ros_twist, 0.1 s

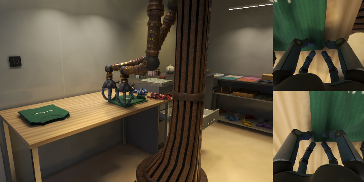R 632 -69 843, 0 0 -100, -43 90 0, 40, tips 0 -30 179, 30 0 179, 0 30 179, -30 0 179. L 435 0 842, 0 1 -100, -90 -43 0, 41, tips 0 30 179, 30 0 179, 0 -30 179, -30 0 179. Base. Camera -333 1443 1319, 40 -89 -22, -91 -41 0

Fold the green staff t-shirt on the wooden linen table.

right_twist: {linear: {x: 0.000, y: 0.000, z: -0.026}, angular: {x: -0.01, y: 0.02, z: 0.00}}
right_gripper: {position: 0.040}
right_thumb: {thumb_x: 0.000, thumb_y: 0.000, thumb_z: 0.000}
right_index: {index_x: 0.000, index_y: 0.000, index_z: 0.000}
right_middle: {middle_x: 0.000, middle_y: 0.000, middle_z: 0.000}
right_ring: {ring_x: 0.000, ring_y: 0.000, ring_z: 0.000}
left_twist: {linear: {x: 0.002, y: 0.002, z: -0.027}, angular: {x: 0.00, y: 0.00, z: 0.00}}
left_gripper: {position: 0.041}
left_thumb: {thumb_x: 0.000, thumb_y: 0.000, thumb_z: 0.000}
left_index: {index_x: 0.000, index_y: 0.000, index_z: 0.000}
left_middle: {middle_x: 0.000, middle_y: 0.000, middle_z: 0.000}
left_ring: {ring_x: 0.000, ring_y: 0.000, ring_z: 0.000}
cmd_vel: {linear: {x: 0.000, y: 0.000}, angular: {z: 0.00}}
